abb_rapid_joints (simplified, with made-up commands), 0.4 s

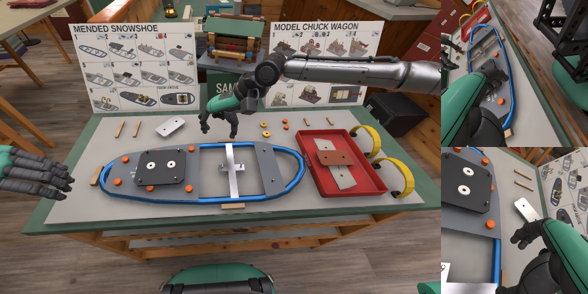R joints 103 42 -103 102 99 -44 -10, 495 -27 913, -3 0 -100, 39 92 -1, 66, tips 15 9 125, 24 90 126, 6 89 125, -10 40 66, -21 39 59. L joints -19 59 44 121 110 -105 -68, 296 360 958, 0 0 -100, -1 100 0, 96, tips 15 28 113, 21 -122 114, 4 -123 115, -13 -123 111, -29 -118 91. Torso joints 233. Base. Head -3 43. Camera 141 -5 1279, 63 -4 -78, -6 -100 1
T_ROB_R: MoveAbsJ [103.0,41.7,-102.8,102.2,99.3,-44.3,-10.2], v10, fine, tool0;
T_ROB_R: g_MoveTo 65.8;
T_ROB_R: Set_thumb [15.0,8.9,124.6];
T_ROB_R: Set_index [23.9,90.3,125.7];
T_ROB_R: Set_middle [6.4,89.2,125.4];
T_ROB_R: Set_ring [-9.5,39.8,65.8];
T_ROB_R: Set_little [-21.2,38.7,59.4];
T_ROB_L: MoveAbsJ [-18.9,59.2,44.4,121.1,109.9,-104.6,-67.6], v10, fine, tool0;
T_ROB_L: g_MoveTo 96.0;
T_ROB_L: Set_thumb [14.9,28.5,113.4];
T_ROB_L: Set_index [21.2,-121.8,113.7];
T_ROB_L: Set_middle [3.7,-122.8,115.3];
T_ROB_L: Set_ring [-12.8,-123.4,111.2];
T_ROB_L: Set_little [-28.5,-118.3,91.1];
Set_torso [233.2];
Set_base [0.0,0.0,0.0];
Set_head [-3.5,43.0];

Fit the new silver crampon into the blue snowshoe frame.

T_ROB_R: MoveAbsJ [102.5,18.7,-105.9,81.2,92.0,-40.1,8.1], v300, fine, tool0;
T_ROB_R: g_MoveTo 65.5;
T_ROB_R: Set_thumb [15.1,6.4,124.6];
T_ROB_R: Set_index [23.8,86.9,125.8];
T_ROB_R: Set_middle [6.1,87.6,125.4];
T_ROB_R: Set_ring [-9.6,40.1,65.1];
T_ROB_R: Set_little [-21.5,38.7,59.7];
T_ROB_L: MoveAbsJ [-18.9,59.2,44.5,121.1,109.9,-104.7,-67.6], v10, fine, tool0;
T_ROB_L: Set_index [21.2,-121.5,113.0];
T_ROB_L: Set_middle [3.7,-122.8,115.4];
T_ROB_L: Set_ring [-12.7,-123.9,110.7];
T_ROB_L: Set_little [-28.2,-119.2,90.2];
Set_base [-0.1,0.0,0.0];
